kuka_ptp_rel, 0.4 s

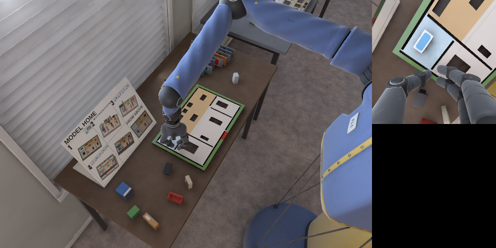R joints 94 24 -119 96 -64 2 -35, 754 -98 69, -2 -2 -100, -96 -29 3, 10, tips 0 -17 176, 15 16 178, -15 16 178. Torso joints 801. Base. Camera 527 591 1285, 14 -55 -82, -97 -26 1

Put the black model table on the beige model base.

PTP_REL {A1 -0.01, A2 0.50, A3 0.07, A4 0.28, A5 0.34, A6 -0.18, A7 -0.11}
GRIP(2.4)
SET_thumb({thumb_x 0.0, thumb_y 0.5, thumb_z -0.3})
SET_index({index_x 0.0, index_y 0.9, index_z -0.3})
SET_middle({middle_x 0.0, middle_y 0.4, middle_z -0.1})
SET_base({forward -0.1, left -0.1, turn_left -0.06})
